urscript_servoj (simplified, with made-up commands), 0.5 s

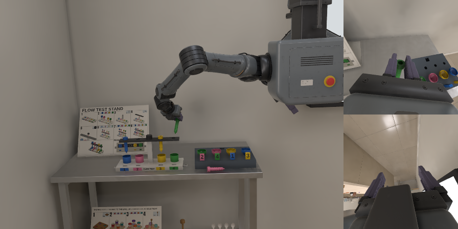R joints 127 -20 -108 117 -72 46 134, 214 -22 255, -11 -57 -81, 98 -18 0, 94. L joints 72 134 -104 115 -15 36 -121, 261 570 232, 74 -36 -57, -44 -90 0, 23. Torso joints 507. Camera -1440 618 606, 98 -1 -20, -2 -100 -5
right: servoj([2.2205, -0.3537, -1.8861, 2.0354, -1.2627, 0.8110, 2.3473])
right: rq_move(0)
left: servoj([1.2530, 2.3323, -1.8169, 2.0101, -0.2618, 0.6349, -2.1035])
left: rq_move(191)
set_torso([0.507])

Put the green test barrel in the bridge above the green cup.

left: servoj([1.4628, 2.3786, -2.0625, 1.7809, -0.0911, 1.0922, -2.1870])
left: rq_move(205)
